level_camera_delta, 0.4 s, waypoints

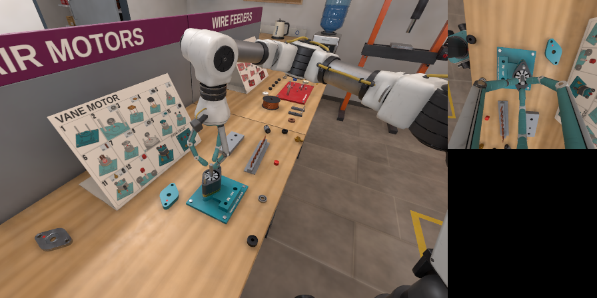R -21 393 450, -1 100 2, -61 -3 79, 20, tips 0 -16 199, 14 8 199, -14 8 199. Base. Camera 1377, 2 61 79, 100 -4 0

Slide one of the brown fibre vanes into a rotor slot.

R572487557499559501480t500516495i479489492m520489493 B500500500
